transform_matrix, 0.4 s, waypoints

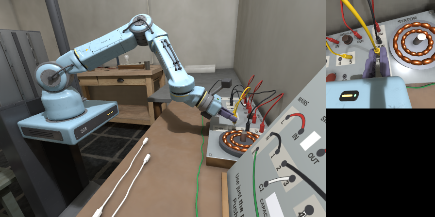R 747 26 75, 86 0 -51, 0 -100 -1, 11. Base. Camera 693 -494 304, -31 88 -35, 95 31 -7
matrix: 0.512 0.002 0.859 0.747 -0.004 -1.000 0.005 0.026 0.859 -0.006 -0.512 0.075; gripper: 0.011
base: 0.000 0.000 0.000

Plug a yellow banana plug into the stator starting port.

matrix: 0.512 0.003 0.859 0.748 -0.004 -1.000 0.006 0.026 0.859 -0.006 -0.512 0.070; gripper: 0.000
